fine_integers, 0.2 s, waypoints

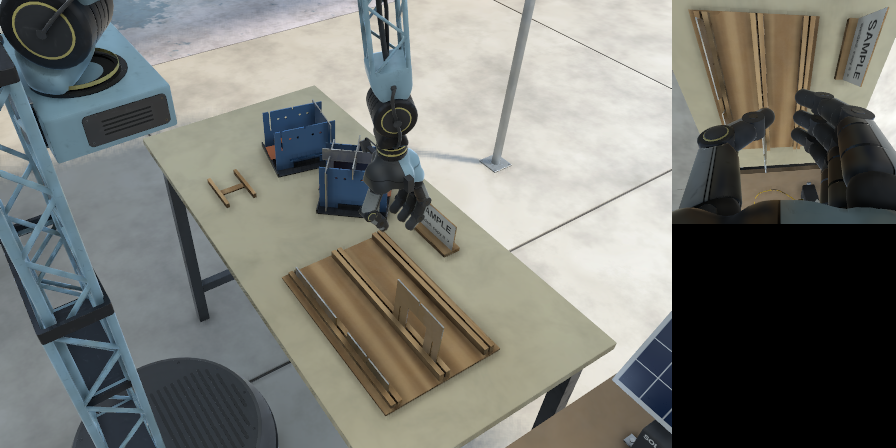R 538 -281 1074, 9 0 -100, 99 -7 9, 25, tips 0 -25 175, 30 23 178, 0 23 178, -30 22 178. Camera -106 -1020 1940, 41 61 -67, 83 -56 0
53788,-28130,107376,22533,20982,977,2461,0,-2489,17522,3034,2263,17782,0,2302,17805,-3034,2238,17766

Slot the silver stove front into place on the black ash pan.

51777,-34305,106746,22328,21201,911,2513,0,-2589,17517,3034,2274,17777,0,2283,17803,-3034,2249,17761
